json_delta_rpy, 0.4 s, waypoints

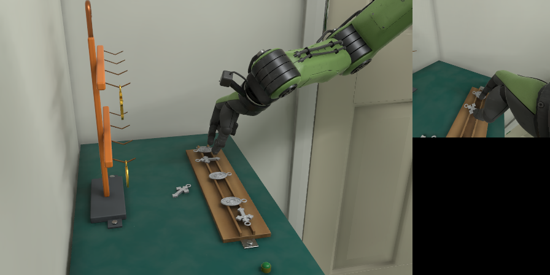R 389 -531 54, 28 -23 -93, -57 -82 3, 14, tips 15 26 124, 15 67 126, 6 43 75, -10 40 66. Camera 1023 41 438, -67 -63 -40, -68 73 0

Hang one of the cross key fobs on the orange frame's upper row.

{"arm": {"position": {"x": 0.6, "y": -0.5, "z": -30.4}, "rotation": {"roll": 1.8, "pitch": -0.5, "yaw": 0.5}, "thumb": {"thumb_x": -0.1, "thumb_y": -0.5, "thumb_z": 0.0}, "index": {"index_x": -0.1, "index_y": 0.3, "index_z": 0.0}, "middle": {"middle_x": -0.1, "middle_y": -0.1, "middle_z": -0.7}, "ring": {"ring_x": 0.0, "ring_y": 0.0, "ring_z": -0.1}}}
